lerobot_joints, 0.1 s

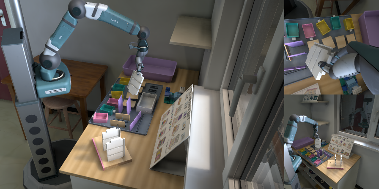R joints 18 27 89 63 -107, 546 -200 263, 0 -61 -79, 4 79 -61, 0, tips 41 44 119, 21 51 123, 6 41 64. Torso joints 606. Base. Camera 49 -1319 948, 34 75 -56, 92 -38 5
{"j1.pos": 18.4, "j2.pos": 26.8, "j3.pos": 88.5, "j4.pos": 63.3, "j5.pos": -106.8, "grip.pos": 0, "thumb_x.pos": 41.0, "thumb_y.pos": 44.3, "thumb_z.pos": 118.8, "index_x.pos": 21.2, "index_y.pos": 51.3, "index_z.pos": 123.4, "middle_x.pos": 5.8, "middle_y.pos": 40.7, "middle_z.pos": 64.5, "t1.pos": 606.2, "forward.pos": 0.0, "left.pos": 0.0, "turn_left.pos": 0.0}

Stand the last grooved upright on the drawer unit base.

{"j1.pos": 23.1, "j2.pos": 24.0, "j3.pos": 91.3, "j4.pos": 63.3, "j5.pos": -100.0, "grip.pos": 0, "thumb_x.pos": 29.0, "thumb_y.pos": 49.1, "thumb_z.pos": 118.6, "index_x.pos": 21.3, "index_y.pos": 47.8, "index_z.pos": 121.9, "middle_x.pos": 5.8, "middle_y.pos": 40.9, "middle_z.pos": 65.2, "t1.pos": 606.2, "forward.pos": -0.1, "left.pos": 0.0, "turn_left.pos": 0.0}
